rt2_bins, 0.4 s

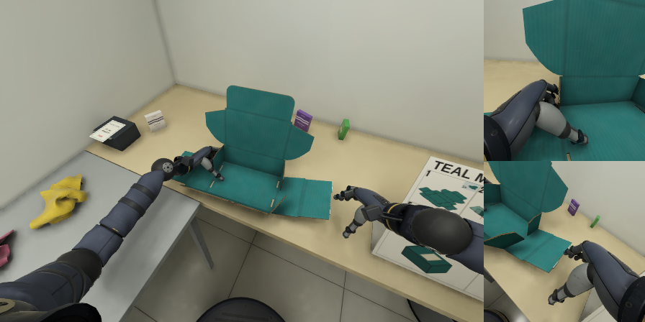R 404 -240 96, 4 27 -96, 100 -1 4, 93, tips 15 -7 124, 21 100 126, 4 101 126, -13 102 121, -28 99 105. L 607 130 20, 12 -73 -68, -96 9 -26, 68, tips 29 13 122, 15 -98 126, 6 -43 75, -10 -40 66, -21 -39 60. Base. Head 6 49. Camera 125 9 604, 65 7 -75, 10 -99 0

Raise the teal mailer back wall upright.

0 119 121 101 140 104 105 10 128 128 128 128 128 128 128 128 128 128 128 128 128 128 128 128 128 128 128 128 128 116 131 128 128 128 128 128 128 128 128 128 128 128 128 128 128 128 128 128 128 128
